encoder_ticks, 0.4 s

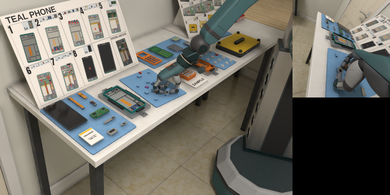R joints 64 54 90 -2 4, 357 -575 807, 4 2 -100, 38 -92 0, 13, tips 17 27 107, 18 67 108, 6 43 74. Torso joints 628. Base. Camera 1373 -426 1507, -80 -18 -58, -27 96 7
2778,2663,3077,2031,2094,13,17,27,107,18,67,108,6,43,74,628,0,0,2048

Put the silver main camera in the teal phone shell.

2778,2662,3078,2030,2094,4,17,32,107,19,57,108,6,43,75,628,0,0,2048
